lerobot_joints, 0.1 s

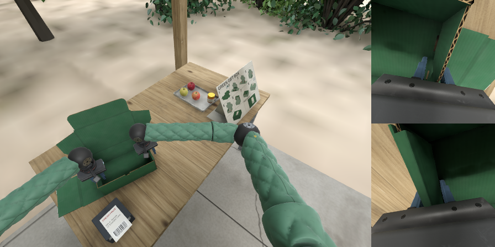R joints 67 39 -75 100 69 -98 62, 778 -170 26, 0 -12 -99, 7 99 -11, 35. L joints 83 35 -96 97 82 -80 60, 794 107 24, 0 0 -100, 5 100 0, 30. Torso joints 617. Base. Camera 244 -53 843, 56 -37 -74, -56 -83 -1
{"right_j1.pos": 67.2, "right_j2.pos": 39.0, "right_j3.pos": -75.3, "right_j4.pos": 100.4, "right_j5.pos": 68.9, "right_j6.pos": -98.4, "right_j7.pos": 62.4, "right_grip.pos": 31, "left_j1.pos": 82.7, "left_j2.pos": 35.5, "left_j3.pos": -96.1, "left_j4.pos": 97.1, "left_j5.pos": 82.4, "left_j6.pos": -80.4, "left_j7.pos": 59.7, "left_grip.pos": 28, "t1.pos": 617.1, "forward.pos": 0.0, "left.pos": 0.0, "turn_left.pos": 0.0}

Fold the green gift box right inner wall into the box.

{"right_j1.pos": 65.9, "right_j2.pos": 39.7, "right_j3.pos": -73.9, "right_j4.pos": 100.5, "right_j5.pos": 70.4, "right_j6.pos": -95.7, "right_j7.pos": 61.6, "right_grip.pos": 0, "left_j1.pos": 85.7, "left_j2.pos": 36.1, "left_j3.pos": -95.3, "left_j4.pos": 98.4, "left_j5.pos": 85.0, "left_j6.pos": -82.5, "left_j7.pos": 60.0, "left_grip.pos": 28, "t1.pos": 615.4, "forward.pos": 0.0, "left.pos": 0.0, "turn_left.pos": 0.0}
